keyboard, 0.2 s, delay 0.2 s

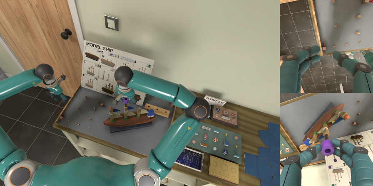R -9 737 444, 4 99 15, -86 -4 50, 20, tips 0 -18 145, 12 18 146, -12 19 146. L -373 855 503, 0 100 0, 87 0 -49, 27, tips 0 22 145, 12 -22 146, -12 -22 147. Base. Camera 1839, 6 83 55, 100 -8 0

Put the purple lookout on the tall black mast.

R> f7 x15
